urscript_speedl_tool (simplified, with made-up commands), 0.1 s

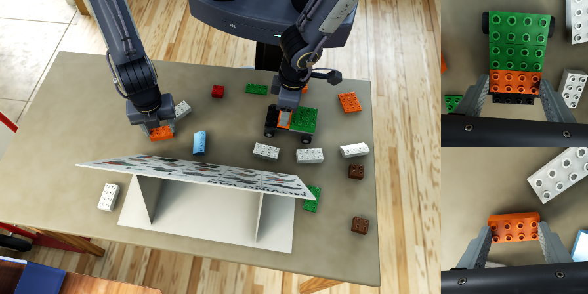R -204 742 449, 0 100 0, 99 0 16, 57. L 132 701 470, 0 100 0, -26 0 -97, 62. Base. Camera 773, -5 88 47, 100 5 0

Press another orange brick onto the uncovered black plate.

right: speedl(in_tool([-0.003, 0.012, -0.079, 0.00, 0.00, 0.00]), a=5)
right: rq_move(149)
left: speedl(in_tool([0.012, -0.002, -0.070, 0.00, 0.00, 0.00]), a=5)
left: rq_move(112)
set_base([0.000, 0.000, 0.00])
